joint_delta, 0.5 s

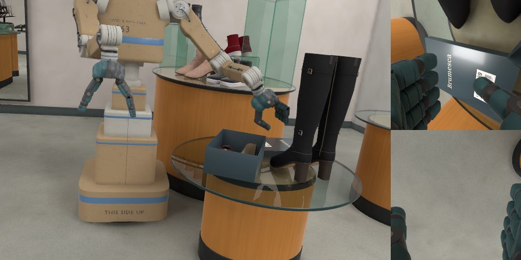R joints 54 -2 60 5 -107 -73, 642 -84 251, 0 0 -100, 0 100 0, 156, tips 0 -96 181, 43 93 184, 14 93 184, -14 93 184, -43 93 184. L joints 18 42 72 3 -94 85, 448 692 181, -13 60 -79, 1 -80 -60, 54, tips 0 41 181, 43 -38 183, 14 -38 183, -14 -38 183, -43 -38 183. Torso joints 412. Camera 1951 -28 548, -94 21 -27, 19 98 9

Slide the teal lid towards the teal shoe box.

L506502415480522695501t500500500i500500500m500500500r500500500l500500500
